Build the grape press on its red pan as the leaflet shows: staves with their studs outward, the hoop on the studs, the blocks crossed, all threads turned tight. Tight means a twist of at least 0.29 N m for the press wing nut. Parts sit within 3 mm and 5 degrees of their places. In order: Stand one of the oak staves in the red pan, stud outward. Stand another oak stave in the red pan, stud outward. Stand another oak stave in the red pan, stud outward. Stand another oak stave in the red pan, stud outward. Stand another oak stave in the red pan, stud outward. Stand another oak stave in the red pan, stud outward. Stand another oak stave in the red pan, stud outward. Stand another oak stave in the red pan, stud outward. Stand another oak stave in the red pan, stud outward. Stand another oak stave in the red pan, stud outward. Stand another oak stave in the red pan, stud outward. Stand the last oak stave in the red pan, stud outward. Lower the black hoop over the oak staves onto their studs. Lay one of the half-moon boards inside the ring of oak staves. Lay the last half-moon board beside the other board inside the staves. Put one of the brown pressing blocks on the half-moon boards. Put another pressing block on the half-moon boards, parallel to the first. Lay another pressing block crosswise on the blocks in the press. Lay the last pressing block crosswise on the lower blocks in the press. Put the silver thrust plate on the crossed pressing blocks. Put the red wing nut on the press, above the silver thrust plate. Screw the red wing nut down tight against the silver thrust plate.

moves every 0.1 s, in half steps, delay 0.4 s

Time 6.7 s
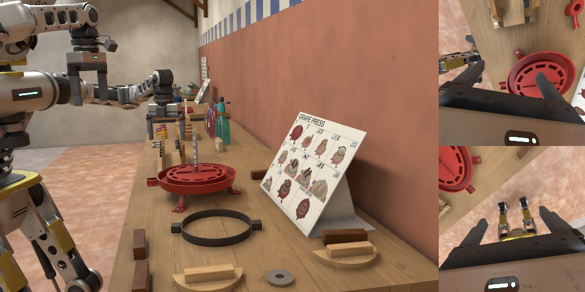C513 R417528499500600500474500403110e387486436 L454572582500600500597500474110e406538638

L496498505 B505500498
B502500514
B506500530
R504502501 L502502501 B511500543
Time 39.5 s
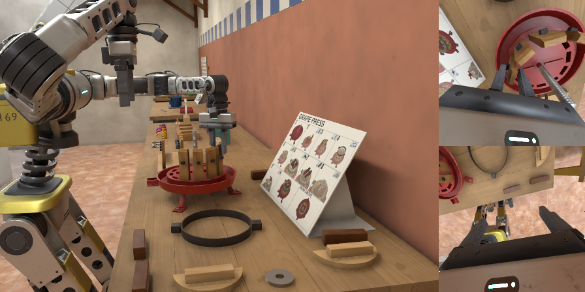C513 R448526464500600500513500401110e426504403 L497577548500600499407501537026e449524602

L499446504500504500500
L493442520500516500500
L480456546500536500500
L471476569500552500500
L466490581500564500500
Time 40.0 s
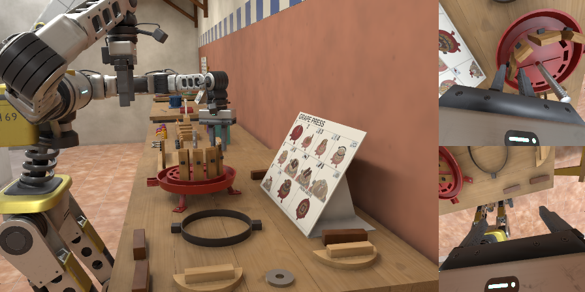C513 R448526464500600500513500401110e426504403 L497573548500600499407501537026e449522602

L464500587502570501500
L464508587502570501500
L464510587502570501500
L463510589502570501500
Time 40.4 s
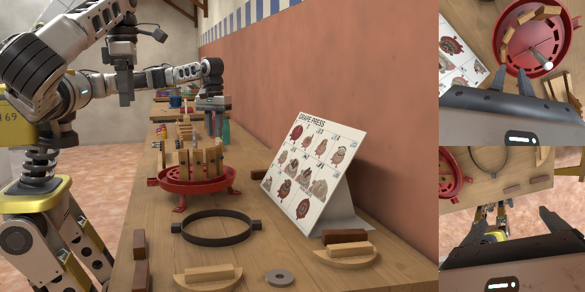C513 R448526463500600500513500401110e426504403 L494564554501600499416501554026e446518611

L463510589500572500500
L464510587500572500500
L464510587502570501503
L464510587502570501500
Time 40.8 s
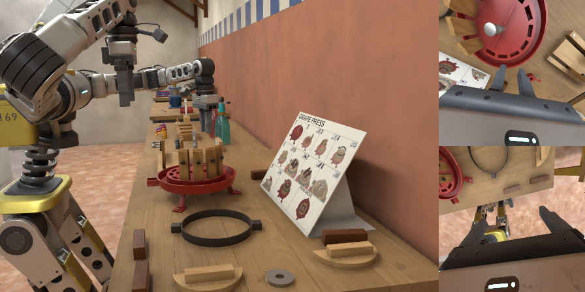C513 R448526464500600500513500401110e426504403 L485564575500600500459500591026e435520627

L464510587500572500500
L463510589500572500500
L463510589500570500500
L464510587502570501500
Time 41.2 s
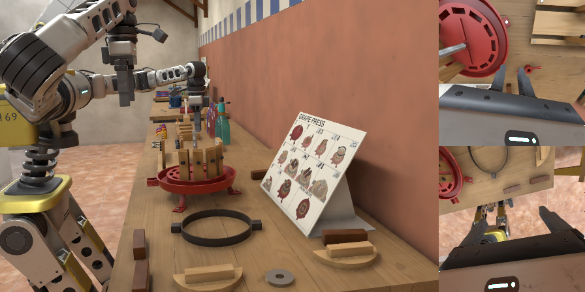C513 R447526464500600500513500401110e426504403 L478566592500600500504500600026e422522639

L464512587502572501500
L464514587500572500500
L466518584500568500500
L469524575500560500500
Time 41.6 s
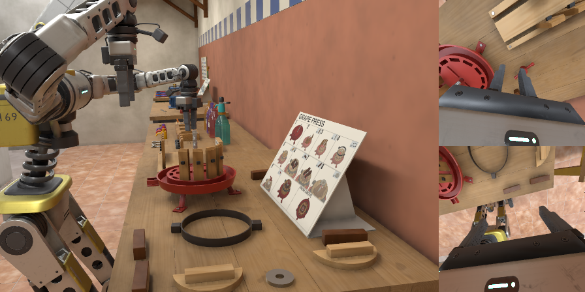C513 R447526464500600500513500401110e426504403 L470568611500600500554500584029e406523648

L474530559500548500500
L484534541500534500500
L492530522502520501500
L496520507
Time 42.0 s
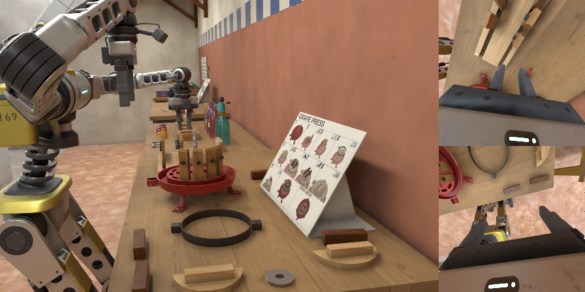C513 R447526464500600500513500401110e426504403 L462572632500600500591500541029e392524652

L499512502
hold
hold
hold
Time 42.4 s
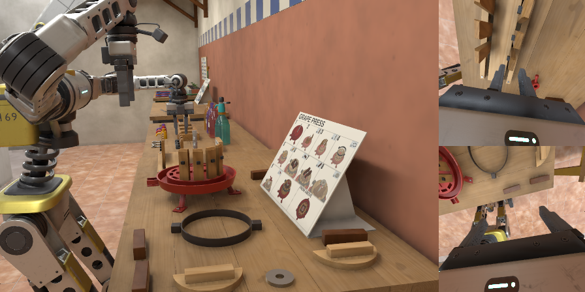C513 R447526464500600500513500401110e426504403 L458578641500600500599500516029e386524652

L500512500
L500528500
L500540500
L500542500
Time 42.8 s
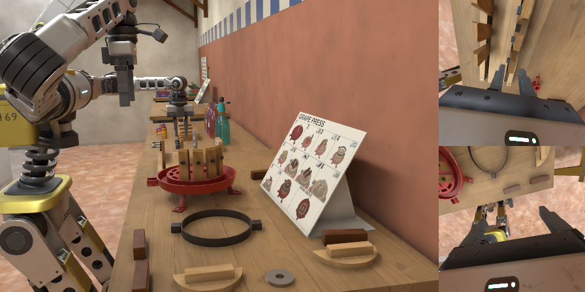C513 R448526464500600500513500401110e426504403 L457580642500600500599500515029e386525652

L501532498500500497500
L500520497500500497471
L498508499500500500500
hold
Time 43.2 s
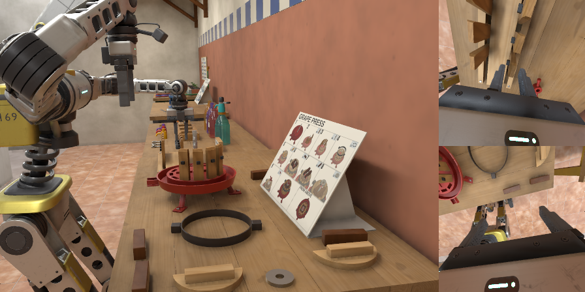C513 R447526464500600500513500401110e426504403 L457585642500600500599500515029e386525652

hold
hold
L502488501
L502472501
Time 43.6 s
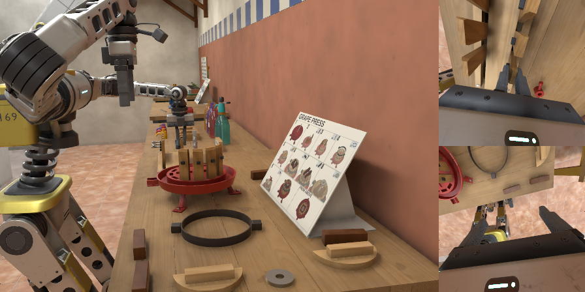C513 R447526464500600500513500401110e426504403 L457590641501600500599499515011e386526652

L500448500
L499432494500498500500e497482503
L500432472500494500500
L502442444500492500500
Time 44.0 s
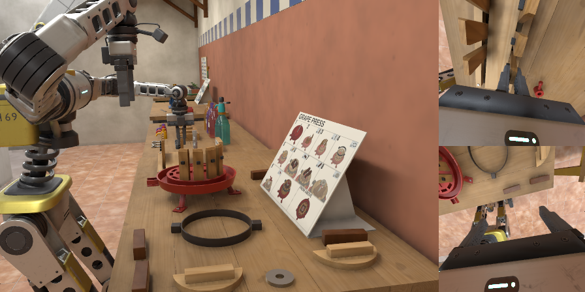C513 R448526464500600500513500401110e426504403 L457588642500600500599500515011e386526652

L503456412500488500500
L506468390500484500500
L503480380499482502500
Re500502500 L505486379499482502500e565492484
